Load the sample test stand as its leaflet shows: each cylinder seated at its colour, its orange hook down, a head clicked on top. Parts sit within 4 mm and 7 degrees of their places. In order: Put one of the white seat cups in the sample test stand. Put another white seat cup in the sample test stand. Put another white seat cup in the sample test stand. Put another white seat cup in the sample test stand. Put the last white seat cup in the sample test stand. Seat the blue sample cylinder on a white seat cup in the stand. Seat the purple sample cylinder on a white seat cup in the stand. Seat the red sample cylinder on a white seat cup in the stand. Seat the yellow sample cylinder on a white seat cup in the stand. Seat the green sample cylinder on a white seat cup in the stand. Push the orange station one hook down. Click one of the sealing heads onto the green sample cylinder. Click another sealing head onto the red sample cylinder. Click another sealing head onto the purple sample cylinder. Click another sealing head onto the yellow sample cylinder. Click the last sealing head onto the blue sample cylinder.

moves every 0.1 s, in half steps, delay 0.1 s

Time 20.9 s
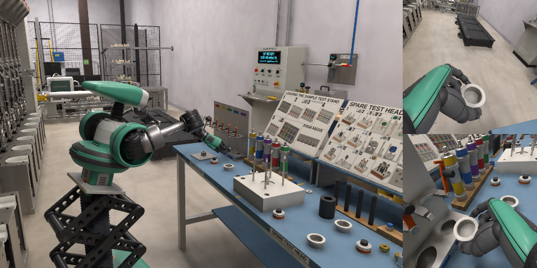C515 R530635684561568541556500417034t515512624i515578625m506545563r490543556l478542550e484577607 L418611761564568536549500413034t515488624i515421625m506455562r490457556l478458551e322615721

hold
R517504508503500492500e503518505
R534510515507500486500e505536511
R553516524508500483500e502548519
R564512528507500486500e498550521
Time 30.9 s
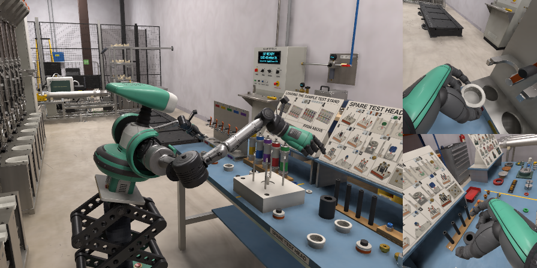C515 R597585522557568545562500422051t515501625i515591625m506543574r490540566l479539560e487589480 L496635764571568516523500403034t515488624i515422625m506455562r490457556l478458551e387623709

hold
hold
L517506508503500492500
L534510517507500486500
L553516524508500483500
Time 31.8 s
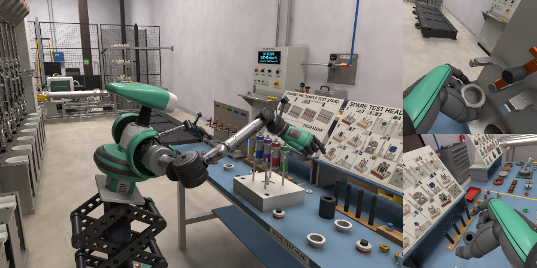C515 R597586522557568545562500422051t515501625i515591625m506543574r490540566l479539560e487589480 L511637770579559520522503403034t515488624i515422625m506455562r490457556l478458551e401632707

L511502504
L500504500
L498504501
L500506500
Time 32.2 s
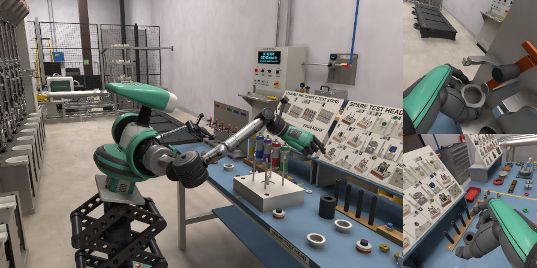C515 R597585522557568545562500422051t515501625i515591625m506543574r490540566l479539560e487589480 L512638771579558520522503403034t515488624i515422625m506455562r490457556l478458551e403633706

L498506501
L495504498
L492502497
L497500497496500506500
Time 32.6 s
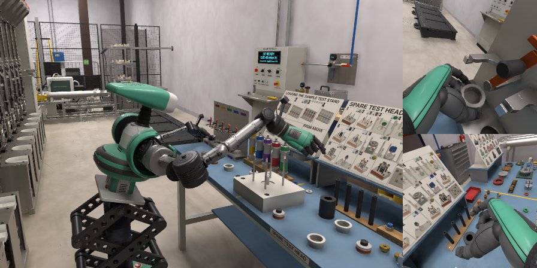C515 R597585522557568545562500422051t515501625i515591625m506543574r490540566l479539560e487589480 L511639770579558520523503403034t516488624i515421625m506455562r490457556l478458551e402633706

L502500499493500514500
L504504500492500517500
L506506499492500517500
L504508500494500511500t499483498
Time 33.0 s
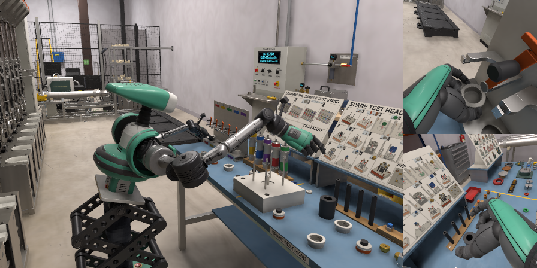C515 R597586522557568545562500422051t515501625i515591625m506543574r490540566l479539560e487589480 L512640771572567517523500403034t516488624i515421625m506455562r490457556l478458551e406632707

L502510499
L500508500
hold
hold
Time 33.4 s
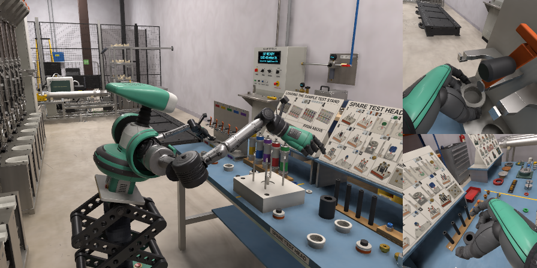C515 R597585521557568545562500422051t515501625i515591625m506543574r490540566l479539560e487589480 L512641771571568517523500403034t515488624i515421625m506455562r490457556l478458551e407631707

hold
R502520486 L500506500t500492499i501509499
R505542467 Lt501500500i500500501
R506568447 Lt500501500i500499500
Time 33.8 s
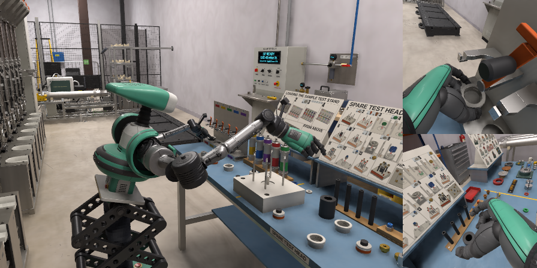C515 R598591517557568545562500422051t515501625i515591625m506543574r490540566l479539560e485591479 L512641771571568517523500403036t515489624i516420626m506455562r490457556l478458551e407632707

R508580437 L498504496t499501500i499498500
R510590431 L481490491t499502500i499498499e475488507
R509592430 L457474482t499503500i499498500e449478513
R507594429 L429458471500502500500t500508500i499492500m500501504r500502504l500501501e416464514
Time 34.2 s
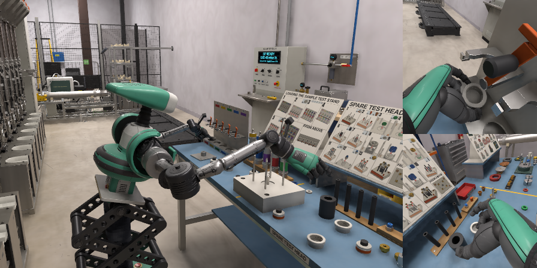C515 R600607506557568546563500422051t515501625i515591625m506543574r490540566l479539560e479598475 L508639769571568517523500403039t515491624i515418625m506455562r490457556l478458551e402630708

R507592429 L413452459500504500500t500508500i500490500m500501506r500501503l501502505e393448512
R507592433 L417444444500512500500m500500507r500502507l500501504e394452500
R507588438 L432442428500520500500m500500506r500500504l500501503e416484486
R507572448 L445438419501526502500m500500505r500500504l500500502e437518474
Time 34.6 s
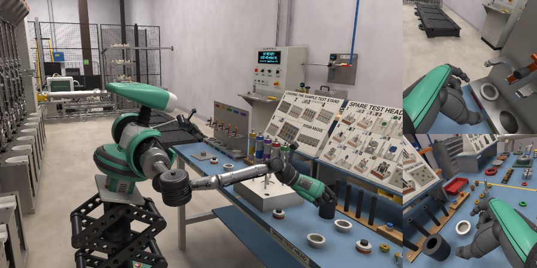C515 R601625492557568546563500422051t515501625i515591625m506543574r490540566l479539560e475602473 L493629758573568512516500401051t515498624i515408625m506456570r490459562l478460556e382623708

R506558460500502500500 L451442412499530503500m500500504r500500502e455536470
R503528479 L461446406500534500500r500500502l501500502e468538469
L471462399500534500500m500500501
L498484400500536500500r500500501l500500502
